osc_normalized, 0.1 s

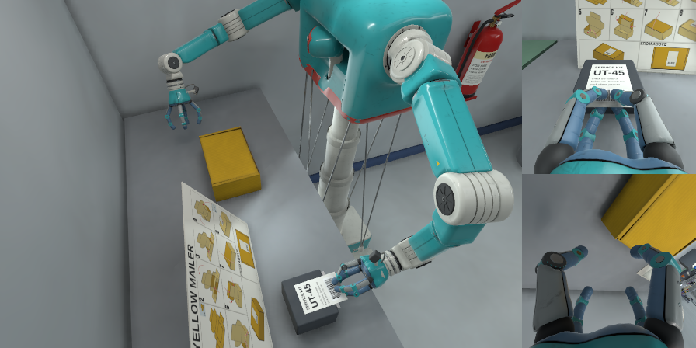R 565 -182 146, 2 48 -88, 11 87 48, 79, tips 0 -46 123, 46 0 123, 0 46 123, -46 0 123. L 301 531 80, 96 -2 -27, 18 -71 68, 9, tips 0 12 123, 12 0 123, 0 -11 124, -11 0 123. Base. Camera 545 787 891, -16 -64 -75, -95 31 -6

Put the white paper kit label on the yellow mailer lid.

[0.000, 0.000, 0.000, 0.000, 0.000, 0.000, -0.26, 0.000, 0.000, 0.000, 0.000, 0.000, 0.000, 0.000, 0.000, 0.000, 0.000, 0.000, 0.000, 0.000, 0.000, 0.000, 0.000, 0.000, 0.000, 1.00, 0.000, -0.011, 0.000, -0.008, 0.000, 0.000, 0.000, 0.009, 0.001, 0.011, 0.000, 0.001, 0.000, 0.000, 0.000]
